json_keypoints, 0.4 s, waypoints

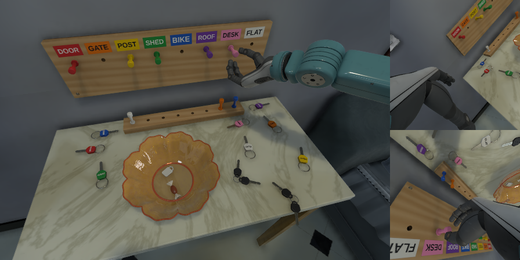R 641 -246 235, 97 20 11, -1 50 -87, 24, tips 15 27 125, 24 66 125, 6 66 126. L 450 399 241, -1 0 -100, -99 15 1, 96, tips 15 12 123, 21 -106 124, 4 -106 125. Base. Head -13 49. Camera 175 -17 503, 64 -14 -75, -22 -98 0
{"right": {"points": [523.9, -270.6, 221.9, 640.9, -257.4, 254.1, 640.6, -235.3, 215.6], "thumb": [14.7, 26.8, 124.6], "index": [23.9, 66.1, 125.3], "middle": [6.0, 66.2, 125.7]}, "left": {"points": [451.2, 398.9, 360.8, 393.1, 408.1, 241.1, 507.8, 390.7, 240.4], "thumb": [15.1, 12.0, 123.1], "index": [21.2, -105.7, 124.2], "middle": [4.1, -106.2, 125.3]}, "base": [0.0, 0.0, 0.000], "head": [-0.219, 0.854]}

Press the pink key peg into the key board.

{"right": {"points": [517.7, -236.3, 222.5, 637.8, -245.9, 242.3, 637.7, -223.9, 203.9], "thumb": [14.8, 26.4, 124.6], "middle": [6.0, 66.3, 125.7]}, "left": {"points": [451.6, 399.0, 360.4, 393.6, 408.2, 240.8, 508.3, 390.8, 240.1]}, "base": [-0.1, 0.0, 0.000]}
